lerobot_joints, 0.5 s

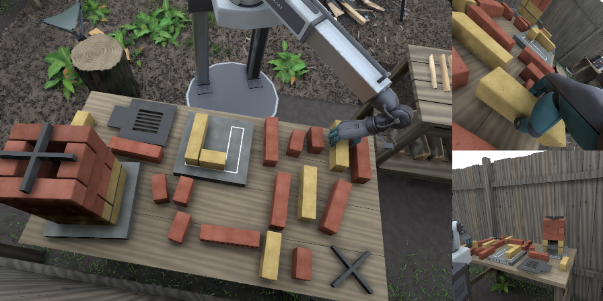R joints -29 80 280 -25 -107 136, 682 259 81, 0 0 -100, -31 -95 0, 44, tips 17 16 122, 20 75 123, 4 75 123, -13 75 119, -28 76 108. Torso joints 618. Base. Camera 1067 -298 990, -42 12 -90, 18 98 4
{"j1.pos": -29.4, "j2.pos": 79.7, "j3.pos": 280.1, "j4.pos": -25.0, "j5.pos": -106.9, "j6.pos": 135.8, "grip.pos": 47, "thumb_x.pos": 16.6, "thumb_y.pos": 16.1, "thumb_z.pos": 122.3, "index_x.pos": 20.3, "index_y.pos": 75.3, "index_z.pos": 122.9, "middle_x.pos": 3.6, "middle_y.pos": 75.3, "middle_z.pos": 123.0, "ring_x.pos": -12.8, "ring_y.pos": 75.2, "ring_z.pos": 119.0, "little_x.pos": -28.2, "little_y.pos": 75.5, "little_z.pos": 107.6, "t1.pos": 618.4, "forward.pos": 0.0, "left.pos": 0.0, "turn_left.pos": 0.0}

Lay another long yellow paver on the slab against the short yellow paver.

{"j1.pos": -26.4, "j2.pos": 88.4, "j3.pos": 239.7, "j4.pos": -27.7, "j5.pos": -113.4, "j6.pos": 129.0, "grip.pos": 32, "thumb_x.pos": 16.6, "thumb_y.pos": 51.1, "thumb_z.pos": 109.3, "index_x.pos": 20.8, "index_y.pos": 55.8, "index_z.pos": 119.7, "middle_x.pos": 4.0, "middle_y.pos": 65.3, "middle_z.pos": 120.5, "ring_x.pos": -12.5, "ring_y.pos": 71.9, "ring_z.pos": 118.5, "little_x.pos": -28.0, "little_y.pos": 74.4, "little_z.pos": 107.5, "t1.pos": 619.0, "forward.pos": -0.1, "left.pos": -0.3, "turn_left.pos": 0.0}
